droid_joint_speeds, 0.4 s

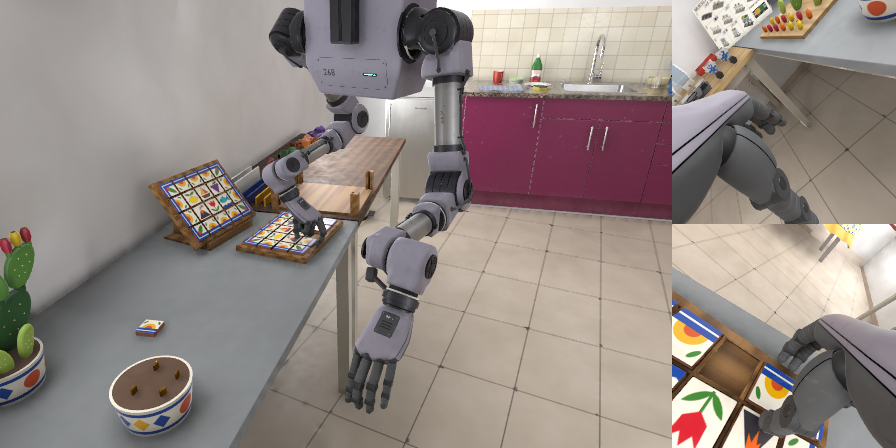R joints -44 -8 123 24 -89 -111, 75 -169 41, 2 -9 -100, -23 97 -9, 59, tips 15 10 125, 24 85 126, 5 83 125, -11 40 63, -27 38 57. L joints 6 11 86 12 -55 -1, 518 347 84, 0 0 -100, -100 0 0, 96, tips 15 12 123, 26 -105 124, 5 -106 125, -16 -106 122, -40 -102 103. Torso joints 570. Base. Camera 1064 680 676, -73 -55 -41, -59 81 -2

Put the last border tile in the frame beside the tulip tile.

[0.09, 0.29, 0.20, 0.45, -0.12, 0.42, 0.32, 0.000, -0.009, 0.000, -0.001, 0.004, 0.000, 0.000, 0.009, 0.000, 0.000, 0.000, 0.000, 0.001, 0.000, 0.003, 0.00, 0.00, 0.00, 0.00, 0.00, 0.00, 0.00, 0.000, 0.000, 0.000, 0.000, 0.000, 0.000, 0.000, 0.000, 0.000, 0.000, 0.000, 0.000, 0.000, 0.000, 0.000, 0.000, 0.000, 0.000, 0.000]
